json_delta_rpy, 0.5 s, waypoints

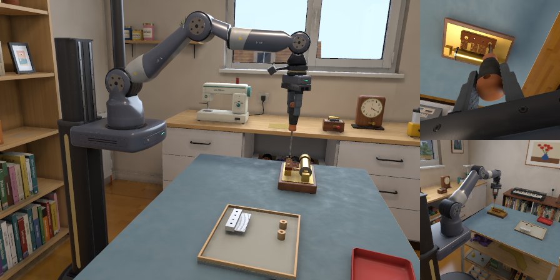R 700 44 242, 0 1 -100, -59 81 0, 31. Base. Camera 779 -1085 422, -31 92 -26, 95 32 2

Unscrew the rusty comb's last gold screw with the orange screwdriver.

{"arm": {"position": {"x": -2.1, "y": 1.0, "z": -0.9}, "rotation": {"roll": -0.9, "pitch": -0.3, "yaw": 63.1}, "grip": 0.19}}
